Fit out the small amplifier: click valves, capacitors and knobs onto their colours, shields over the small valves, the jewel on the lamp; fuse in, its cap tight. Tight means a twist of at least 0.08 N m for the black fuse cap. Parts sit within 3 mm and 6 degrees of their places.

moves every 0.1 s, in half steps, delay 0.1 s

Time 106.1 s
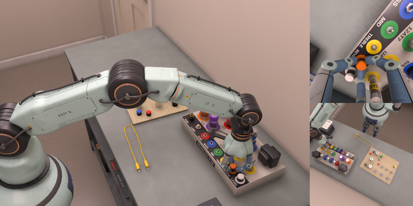C541 R559719423496600497583505555023t500480646i518509646m483509646e481626420

Rt500498500i501501500m498502500
R500496500t500498500i501501500
R499478499m498502501
R497460497i501501501
R497468497
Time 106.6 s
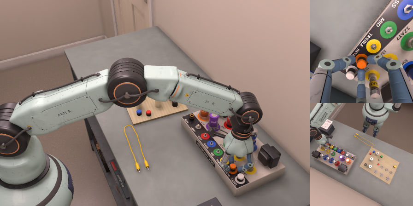C541 R559716423496600497583505555029t500477646i519511646m480511646e480625420

hold
hold
Rt500505501i495497500m504497500
Rt500510501
Rt500505500i495497500m505497500
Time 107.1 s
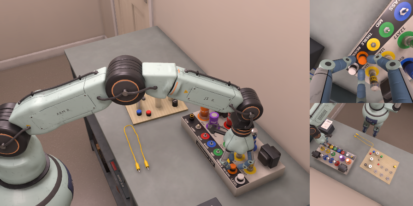C541 R559713422496600497583505555026t500479647i518510647m481511647e479622420

Rt500505500i495497500m505498500
Rm505498500
Rt500504499i496498498m504498498
R500502500t500501499i498499499m501499499
R500508500i499500500m501499500
